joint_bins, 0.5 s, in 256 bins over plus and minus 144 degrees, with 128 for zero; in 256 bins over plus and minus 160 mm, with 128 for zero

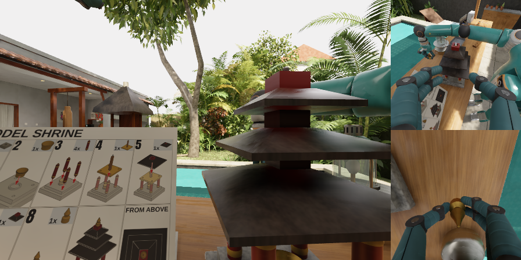R joints 81 52 -58 51 -98 94 -142, 600 -360 951, -1 0 -100, 91 -41 -1, 19, tips 0 -18 145, 12 17 145, -12 20 146. L joints 84 53 -24 100 -58 79 -112, 401 26 1280, -8 -85 -53, -100 9 0, 50, tips 0 34 145, 12 -33 147, -12 -33 147. Torso joints 481. Base. Head -18 0. Camera 194 -28 1109, 95 -31 0, -31 -95 0

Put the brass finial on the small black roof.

134 136 129 145 135 137 126 7 128 128 127 128 127 127 128 128 127 128 128 128 128 128 128 128 101 128 128 128 128 128 128 128 128 128 127 128 128 128 128 128
